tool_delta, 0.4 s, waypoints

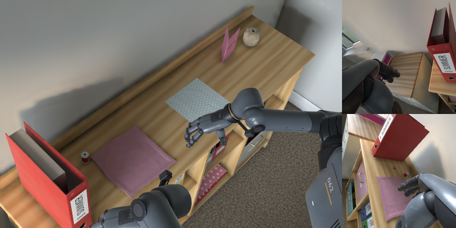R 235 1190 843, 0 100 0, -100 0 -3, 96, tips 17 -13 122, 29 106 124, 6 107 125, -18 107 121. L -25 1028 445, 0 100 0, 100 0 3, 96, tips 17 13 122, 29 -106 123, 6 -107 125, -18 -107 121. Camera 1421, 8 78 62, 100 -10 0

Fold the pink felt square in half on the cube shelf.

R492509497500500504488t500511502i499489501m500488500r501488500
